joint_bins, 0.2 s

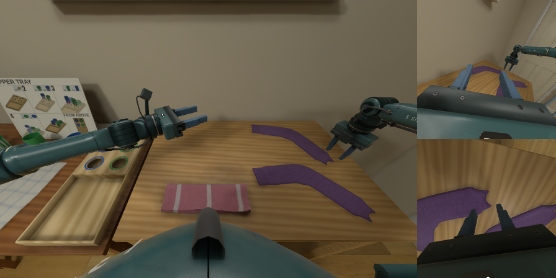R joints 96 64 -114 64 -79 75 -115, 493 -526 166, 0 0 -100, -92 -39 0, 44. L joints 69 55 -80 119 -164 2 -116, 487 33 354, 49 -87 -4, -87 -49 6, 60. Torso joints 344. Base. Head 0 43. Camera 112 0 596, 73 0 -68, 0 -100 0

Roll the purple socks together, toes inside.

125 125 129 119 130 128 122 101 123 128 134 125 126 122 116 140 128 128 128 128 128 128
